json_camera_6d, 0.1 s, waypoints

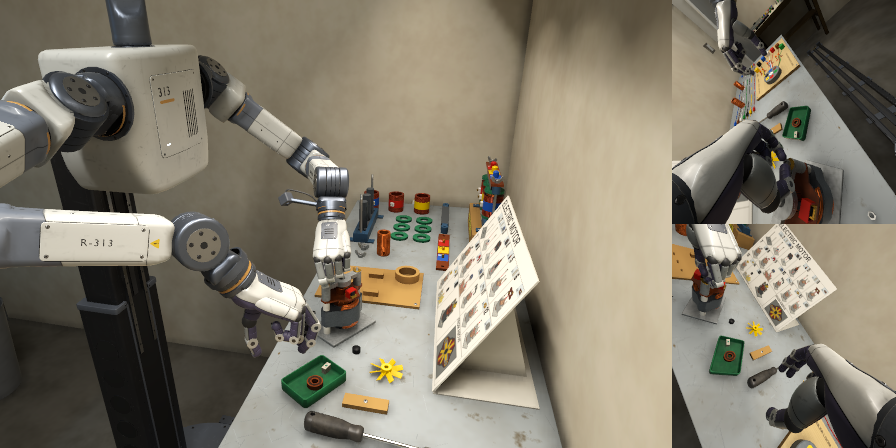R -88 187 710, -2 93 37, 96 -9 26, 54, tips 15 12 124, 24 82 126, 6 81 126, -10 40 66, -21 39 59. L -18 130 989, 8 92 39, 8 -40 91, 0, tips 18 -36 106, 19 -56 108, 7 -45 62, -10 -43 56, -22 -42 51. Base. Camera 644, -1 -92 -39
{"right": {"position": [-0.088, 0.187, 0.710], "rotation": [-0.279, -0.364, 0.889, 0.960, -0.090, 0.264], "gripper": 0.054, "thumb": [0.015, 0.012, 0.124], "index": [0.024, 0.082, 0.126], "middle": [0.006, 0.081, 0.126], "ring": [-0.010, 0.040, 0.066], "little": [-0.021, 0.039, 0.059]}, "left": {"position": [-0.018, 0.130, 0.989], "rotation": [-0.993, 0.046, 0.105, 0.077, -0.400, 0.913], "gripper": 0.000, "thumb": [0.018, -0.036, 0.106], "index": [0.019, -0.056, 0.108], "middle": [0.007, -0.045, 0.062], "ring": [-0.010, -0.043, 0.056], "little": [-0.022, -0.042, 0.051]}, "base": [0.000, 0.000, 0.000]}

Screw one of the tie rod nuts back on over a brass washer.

{"right": {"position": [-0.089, 0.186, 0.710], "rotation": [-0.279, -0.364, 0.889, 0.960, -0.091, 0.264], "gripper": 0.055, "thumb": [0.015, 0.013, 0.124], "index": [0.024, 0.082, 0.126], "middle": [0.006, 0.083, 0.126], "ring": [-0.010, 0.040, 0.066], "little": [-0.021, 0.039, 0.059]}, "left": {"position": [-0.019, 0.131, 0.989], "rotation": [-0.896, -0.098, 0.434, 0.439, -0.355, 0.826], "gripper": 0.000, "thumb": [0.018, -0.042, 0.103], "index": [0.020, -0.048, 0.104], "middle": [0.007, -0.044, 0.063], "ring": [-0.010, -0.042, 0.056], "little": [-0.021, -0.041, 0.052]}, "base": [0.000, 0.000, 0.000]}
